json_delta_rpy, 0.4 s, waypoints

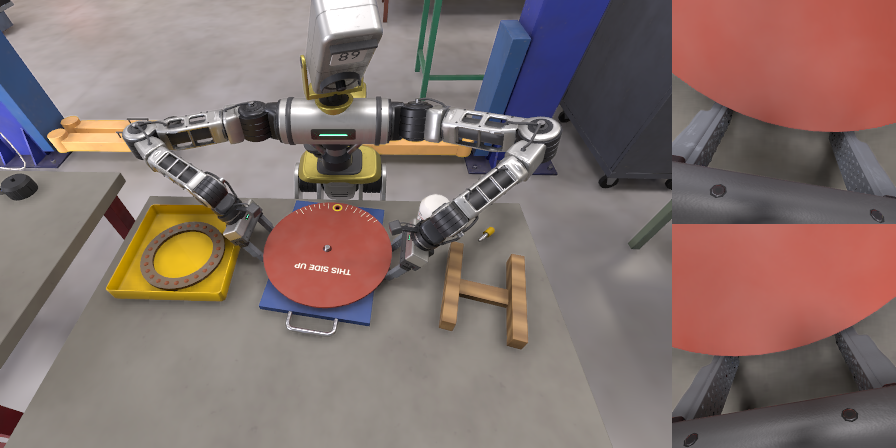R 328 -172 22, 8 51 -86, 99 -14 0, 80. L 375 155 22, -7 -51 -86, -99 14 -1, 80. Base. Camera 881 70 762, -65 -6 -76, -6 100 -4

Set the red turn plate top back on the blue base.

{"right": {"position": {"x": -3.1, "y": -17.0, "z": 11.3}, "rotation": {"roll": 0.5, "pitch": -0.1, "yaw": 0.5}, "grip": 0.72}, "left": {"position": {"x": 2.0, "y": 13.5, "z": 10.5}, "rotation": {"roll": -0.4, "pitch": 0.2, "yaw": 0.1}}, "base": {"forward": -0.1, "left": 0.0, "turn_left": 0.0}}
